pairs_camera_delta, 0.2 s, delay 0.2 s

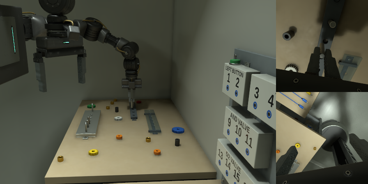R -197 -25 689, -1 96 26, -64 20 -74, 110. L -36 43 1498, 0 96 27, 100 -2 6, 11. Base. Camera 517, 0 -96 -27

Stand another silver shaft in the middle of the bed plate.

R: position x=-1 y=+0 z=+0 rotation rx=+0.0 ry=+0.0 rz=-0.1 | L: position x=-68 y=-2 z=-63 rotation rx=-0.1 ry=-0.1 rz=+0.1 grip=-11
